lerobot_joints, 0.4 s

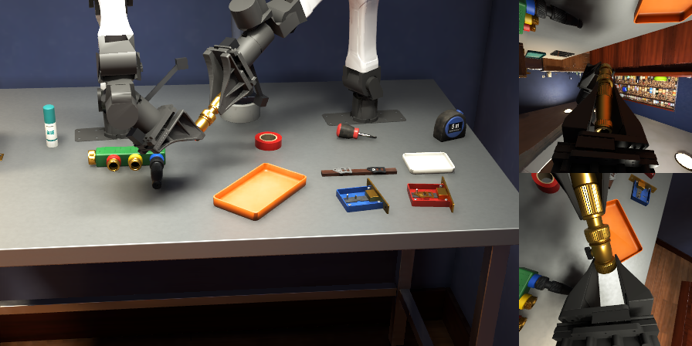R joints 1 14 103 61 46 57, 369 -152 132, 2 69 -72, 83 40 40, 31. L joints 61 4 113 0 100 -6, 324 -100 164, 58 -68 -45, 80 57 17, 24. Camera 1926 -326 873, -87 17 -47, 18 98 2
{"right_j1.pos": 0.6, "right_j2.pos": 13.8, "right_j3.pos": 103.2, "right_j4.pos": 61.1, "right_j5.pos": 46.2, "right_j6.pos": 57.3, "right_grip.pos": 41, "left_j1.pos": 60.6, "left_j2.pos": 3.6, "left_j3.pos": 113.0, "left_j4.pos": 0.3, "left_j5.pos": 100.0, "left_j6.pos": -6.2, "left_grip.pos": 32}

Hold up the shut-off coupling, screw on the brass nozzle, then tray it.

{"right_j1.pos": 0.6, "right_j2.pos": 13.8, "right_j3.pos": 103.2, "right_j4.pos": 60.6, "right_j5.pos": 46.2, "right_j6.pos": 55.9, "right_grip.pos": 28, "left_j1.pos": 65.0, "left_j2.pos": 4.7, "left_j3.pos": 114.7, "left_j4.pos": -1.1, "left_j5.pos": 103.7, "left_j6.pos": -50.8, "left_grip.pos": 19}
